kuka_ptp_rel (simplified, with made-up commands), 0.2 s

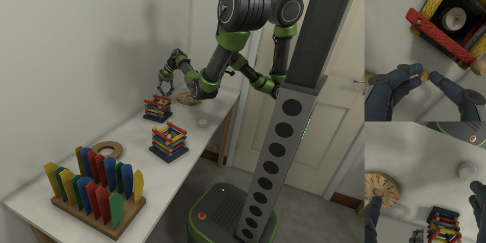R joints -43 -18 144 -53 -110 -105, 335 -125 972, 24 2 -97, -57 81 -13, 126, tips 0 -76 145, 12 74 146, -12 75 146. L joints -31 26 81 -39 -93 -111, 592 -11 893, 2 -1 -100, 72 69 1, 9, tips 0 14 145, 12 -12 146, -12 -12 147. Torso joints 635. Base. Camera -204 877 1381, 52 -70 -50, -78 -62 5

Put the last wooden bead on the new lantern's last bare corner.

R: PTP_REL {A1 0.05, A2 0.05, A3 -0.05, A4 0.02, A5 0.01, A6 -0.04}
L: PTP_REL {A1 0.01, A2 -2.89, A3 7.91, A4 -0.48, A5 -3.90, A6 -3.22}
L: GRIP(0.0)
